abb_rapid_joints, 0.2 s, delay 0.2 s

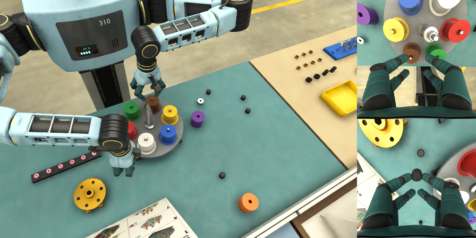R joints 92 24 -97 91 -89 83 97, 481 -52 107, 1 1 -100, -87 50 -1, 17, tips 19 -16 131, 19 18 131, -19 10 128, -19 -10 128. L joints 107 45 -95 139 -74 86 3, 282 106 180, -5 0 -100, 1 -100 0, 32, tips 19 24 131, 19 -24 131, -19 -23 131, -19 24 131. Torso joints 731. Base. Camera 751 -51 783, -45 29 -84, 44 89 7
T_ROB_R: MoveAbsJ [91.9,23.7,-97.5,91.0,-88.9,82.7,97.0], vmax, fine, tool0;
T_ROB_R: g_MoveTo 17.4;
T_ROB_R: Set_thumb [18.5,-15.9,130.7];
T_ROB_R: Set_index [18.6,17.7,130.8];
T_ROB_R: Set_middle [-18.6,9.8,128.3];
T_ROB_R: Set_ring [-18.6,-9.7,128.3];
T_ROB_L: MoveAbsJ [106.8,45.1,-95.2,138.7,-74.5,85.7,2.7], vmax, fine, tool0;
T_ROB_L: g_MoveTo 31.8;
T_ROB_L: Set_thumb [18.5,24.3,130.6];
T_ROB_L: Set_index [18.6,-23.7,130.7];
T_ROB_L: Set_middle [-18.6,-23.5,130.8];
T_ROB_L: Set_ring [-18.6,23.8,130.8];
Set_torso [730.6];
Set_base [0.0,0.0,0.0];

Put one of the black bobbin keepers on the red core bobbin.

T_ROB_R: MoveAbsJ [95.7,20.9,-94.1,106.5,-85.1,86.8,115.1], vmax, fine, tool0;
T_ROB_R: g_MoveTo 3.0;
T_ROB_R: Set_thumb [18.5,-11.4,129.3];
T_ROB_R: Set_index [18.6,9.6,128.2];
T_ROB_R: Set_middle [-18.6,9.5,128.2];
T_ROB_R: Set_ring [-18.6,-9.4,128.2];
T_ROB_L: MoveAbsJ [104.1,71.6,-96.8,138.5,-76.1,93.8,-22.6], vmax, fine, tool0;
T_ROB_L: g_MoveTo 32.9;
T_ROB_L: Set_thumb [18.5,24.1,131.1];
T_ROB_L: Set_index [18.6,-25.0,131.1];
T_ROB_L: Set_middle [-18.6,-24.7,131.2];
T_ROB_L: Set_ring [-18.6,25.1,131.2];
